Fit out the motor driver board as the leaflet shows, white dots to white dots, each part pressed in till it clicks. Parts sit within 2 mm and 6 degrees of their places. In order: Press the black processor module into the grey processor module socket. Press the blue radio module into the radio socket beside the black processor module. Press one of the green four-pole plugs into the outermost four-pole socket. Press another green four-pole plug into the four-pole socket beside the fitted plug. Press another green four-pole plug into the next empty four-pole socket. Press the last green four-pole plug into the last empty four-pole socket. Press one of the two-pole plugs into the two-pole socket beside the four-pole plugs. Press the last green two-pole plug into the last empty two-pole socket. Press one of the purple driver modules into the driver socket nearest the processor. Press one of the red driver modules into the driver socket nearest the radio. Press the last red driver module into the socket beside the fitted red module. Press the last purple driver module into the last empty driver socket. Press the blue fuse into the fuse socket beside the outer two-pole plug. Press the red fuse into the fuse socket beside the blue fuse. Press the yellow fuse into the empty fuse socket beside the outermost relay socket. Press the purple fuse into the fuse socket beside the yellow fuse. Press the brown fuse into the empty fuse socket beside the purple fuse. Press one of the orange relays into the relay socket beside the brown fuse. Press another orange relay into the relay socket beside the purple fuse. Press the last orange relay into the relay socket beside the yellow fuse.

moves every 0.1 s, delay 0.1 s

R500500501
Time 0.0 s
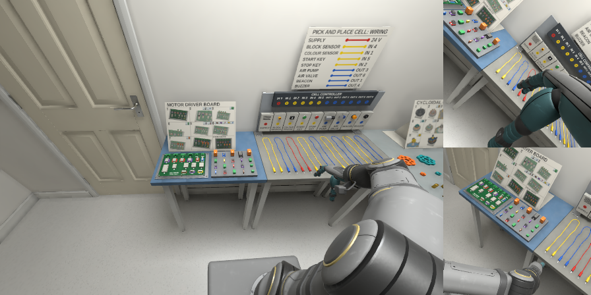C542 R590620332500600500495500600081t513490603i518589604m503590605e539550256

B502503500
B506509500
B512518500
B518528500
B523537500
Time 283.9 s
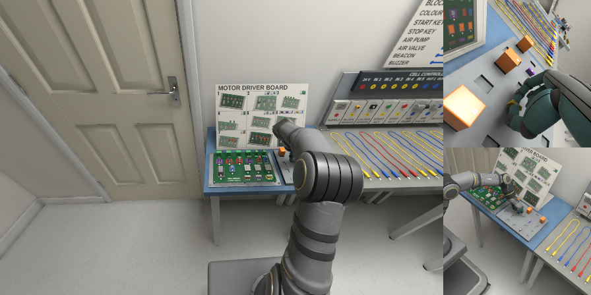C542 R580631373500600500600500504000t515532590i518545592m506537554e545558296

R492485496501484499500
R488488493501480499500
R485491491501478499500
R483493491500477500500
R482494491501476500500
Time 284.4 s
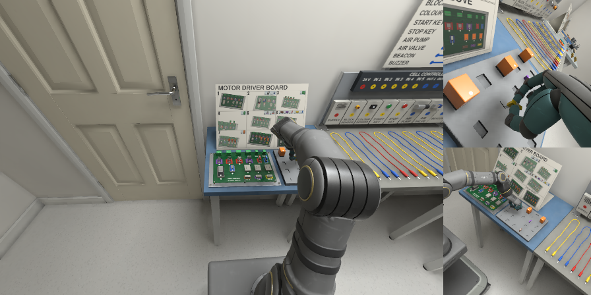C542 R577625371502600502597498525000t515532590i518545592m506538552e543554288

R482495490501476500500
R483496490501476499500
R483497490501476499500
R482498490501476499500
R482499490501476499500
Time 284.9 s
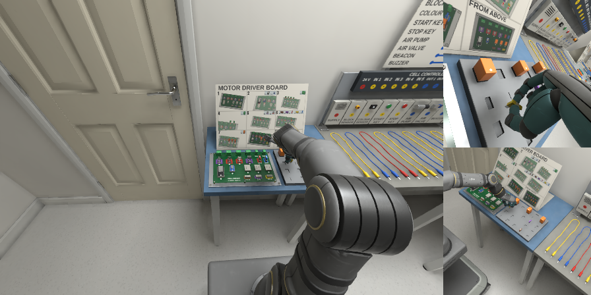C542 R568625364502600503582497556000t515532590i518545592m506538552e538551272

R482499490501476499500
R483499490500476500500
R483500490500476500500
R483500490501477500500
R482501491501476499500
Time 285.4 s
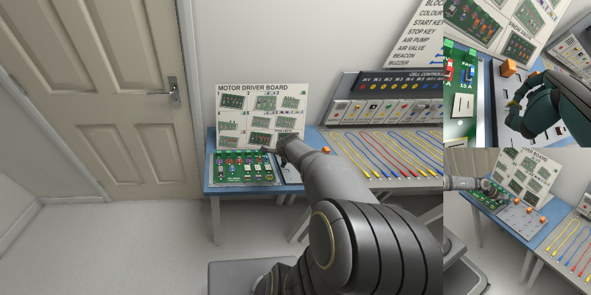C542 R560624359502600505558495581000t515532590i518545592m506538552e536550262

R482501491501476499500
R482501490501476499500t502505498i499494496
R482502490501476500500
R482503490501476500500
R483504491501476499500
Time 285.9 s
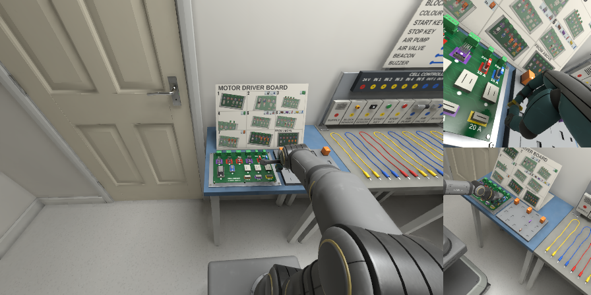C542 R552625355501600507527493596000t515532590i516545592m506538552e536550254

R486505492500478499500
R488506494500482499500
R493508496500487500500
R496510498
R499507499500497500500
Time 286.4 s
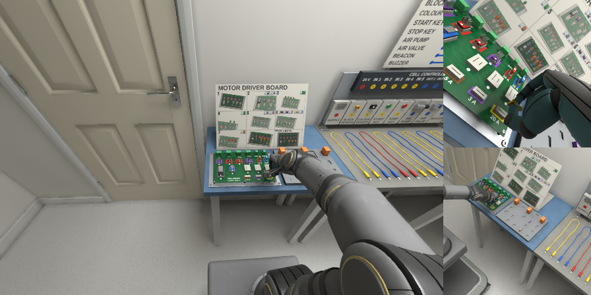C542 R546627352500600508498492600000t516532590i516545592m506538552e540550251

R500504500
hold
hold
hold
R501501501500495501500
R501502502500491503500
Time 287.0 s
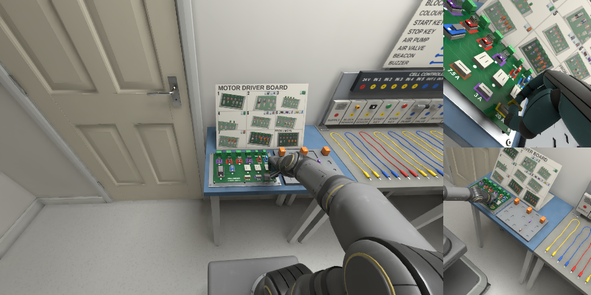C542 R546629351500600508495492600000t516532590i516545592m506538552e541550252

R501503502
R501503501500495502500
R500503500
hold
R500502501
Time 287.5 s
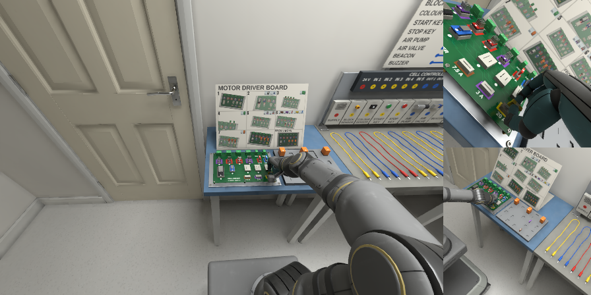C542 R546630352496600508487491599000t516532590i516545592m506538552e544550253

hold
hold
hold
R500501500t500511494i502489494m500500502
R500501500500500499500t502518488i504483488
R500503500500500498500t503522484i505480484m500500501
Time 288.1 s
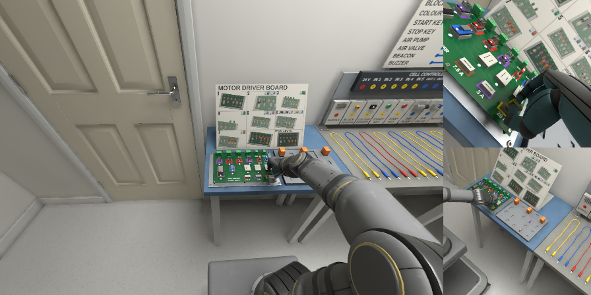C542 R546630352496600508487491599000t516532590i516545591m506538553e544550254

R500505500500500497500i505480483
R500506500500500497500m500500499
R500507500500500496500
R500509500
R500510500
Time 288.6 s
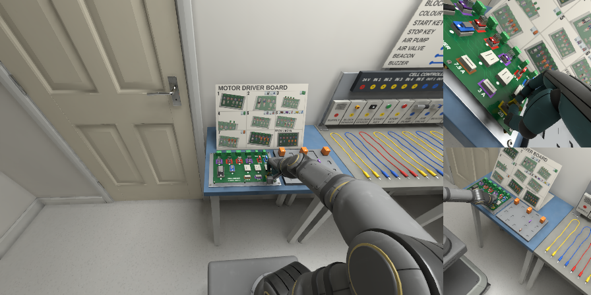C542 R546631352501600509487491599000t516532590i516545592m506538553e543550254

R500511500
R500509500
hold
R500508500
hold
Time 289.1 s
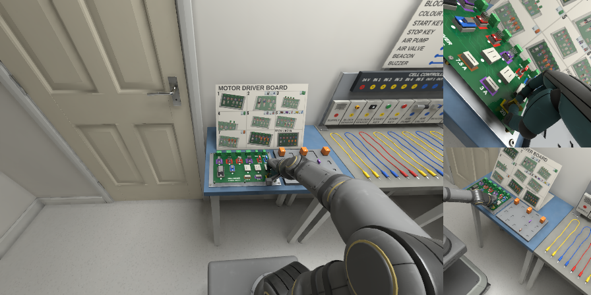C542 R546632352502600509486491599000t516532590i516545591m506538553e543550255

hold
R500505500
R500502500t501517489i504483488
R500501500t500506497i501494497
R500500500t500499500i500501500
Rt500498500
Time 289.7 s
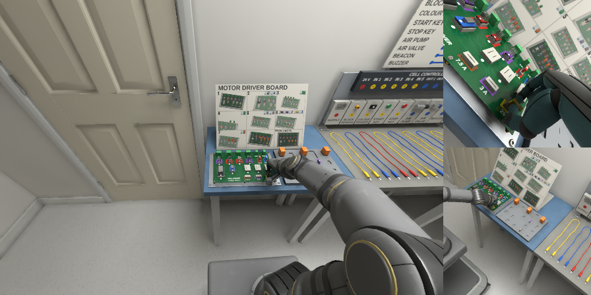C542 R546632352501600509486492599000t516531590i516544591m506538553e543550254

Rt500497500i500502500
Rt500497500i500502500
Rt500495500i499507500m500500501
Rt499497500i499508500m500499505
Ri499505500m500498506
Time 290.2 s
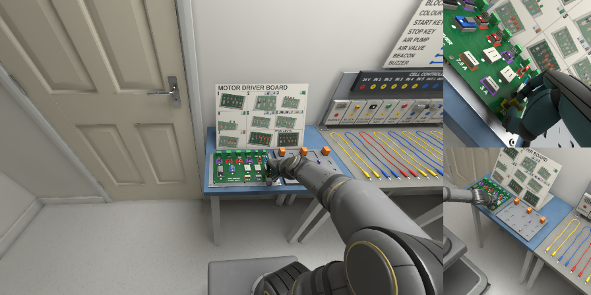C542 R546632352501600508486492599004t516527590i515550591m506538553e543550254

Rm500499506
R500498500m500500505
R500494500
R501488501500502500500
R503482501500506500500
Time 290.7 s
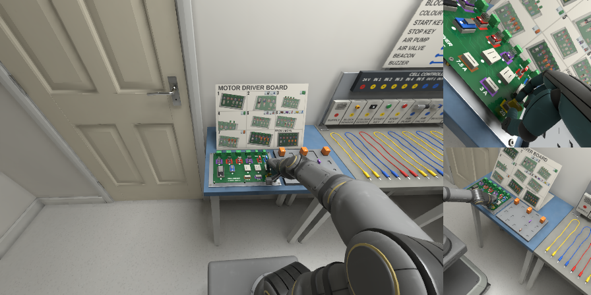C542 R546631351501600509486492599007t515526590i515553591m506537561e543550254

R506479502500510500500
R512478504499516501500t499500500
R518480507499520501500
R524484509499522501500
R527488510499523501500
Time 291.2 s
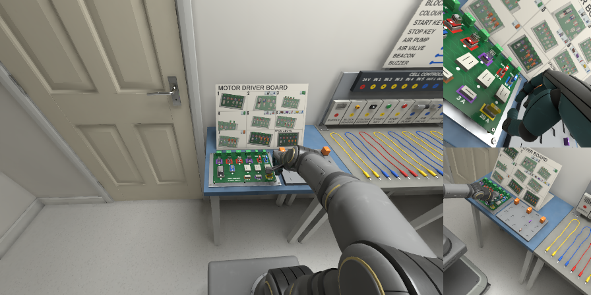C542 R551622353502600507509493599007t515526590i515553591m506537562e538550251

R529491510500523501500
R529493510500524501500
R530495510500524501500
R530496511499524501500
R531498511499524501500
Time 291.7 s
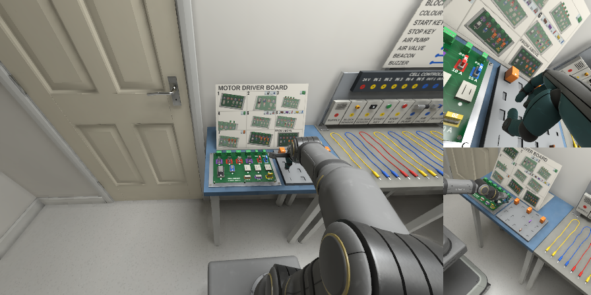C542 R562619357503600506539494592007t515526590i515553591m506537562e536550256

R531498511499524501500
R531499510500523501500
R531500510500523500500
R530501510500523500500
R531502510499524500500
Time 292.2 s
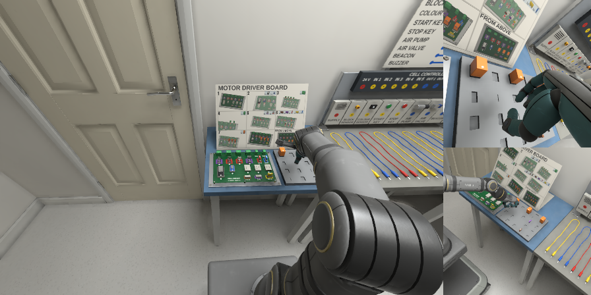C542 R575619361502600504567496574007t515526590i515553591m506537562e538550265

R530502510499524501500
R531502510499524501500
R530503511500523501500
R530504511500523501500
R530505510499523501500
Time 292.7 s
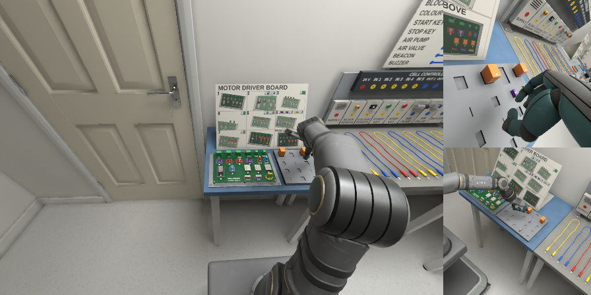C542 R589619369501600502588498547007t515526590i515553591m506537562e543551280

R530506510499523501500
R529507510499523500500
R528508509500523500500
R524509508500520500500
R519511506500517500500
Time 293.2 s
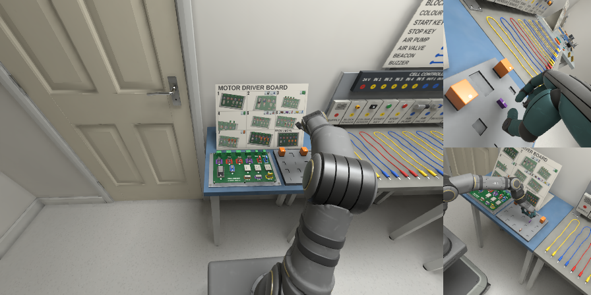C542 R601622373500600500599500515007t515526590i515553591m506537562e548557293

R511513504
R505513502500505500500
hold
R500504500
hold
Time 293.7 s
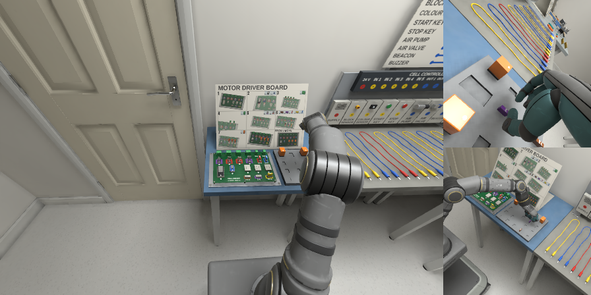C542 R605626374500600500600500503007t515526590i515553591m506537562e550562300

hold
hold
R500505500
R500510500
R500514500
R500514500
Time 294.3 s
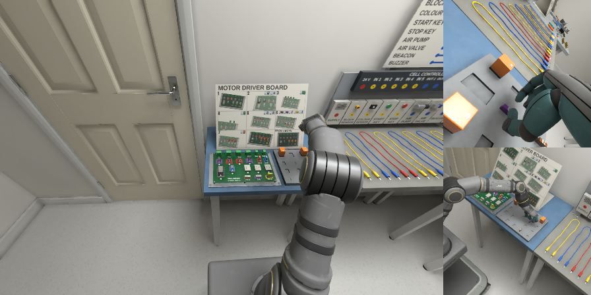C542 R605629374500600500600500503007t515526590i515553591m506537562e550562300

R500512500
R500508500
R500504500
hold
hold
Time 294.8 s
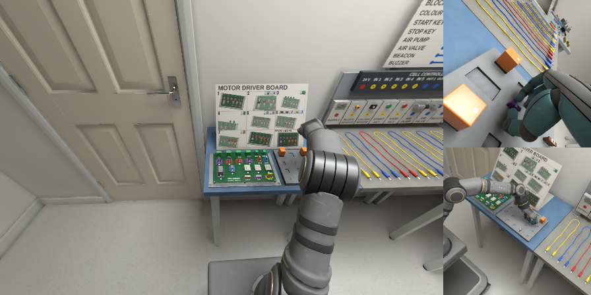C542 R605632374500600500600500503007t515526590i515553591m506537562e550563301

hold
Rt500504500i500495500
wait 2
Rt500502500i501495500
Rt500502500i501495500
Ri501495500
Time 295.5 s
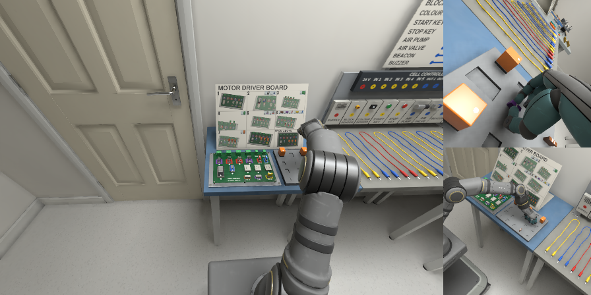C542 R605632374500600500600500503000t515530590i515548592m506537562e550563301

Rt500499500i500499500
Rt500501499i500498498
Rt501504498i501496497m500500498
Rt501506497i501495497m500500497
hold
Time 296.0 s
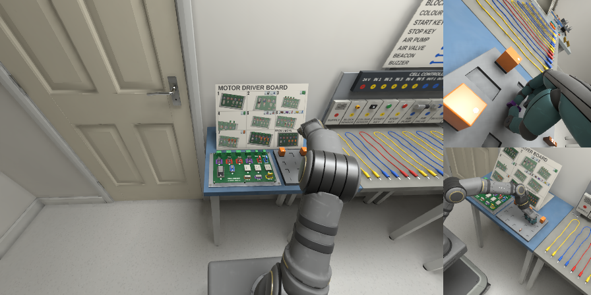C542 R605632374500600500600500503000t515530590i516545591m506537561e550563301

Rt501506498i501495498m500500497
hold
Rm500500497
Ri500494497
hold
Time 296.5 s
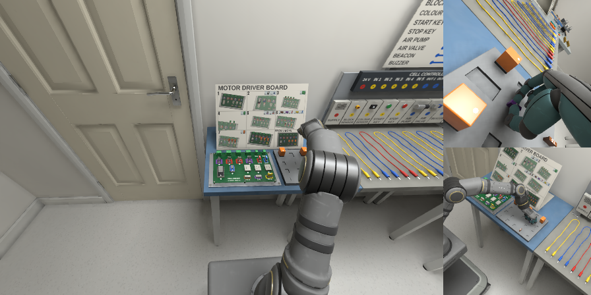C542 R605632374500600500600500503000t515532590i517545592m506537557e550563301

Rt500504498m500500498
R500495500
R500489500
R497481500500496500500m500501498
R493476498500492500500
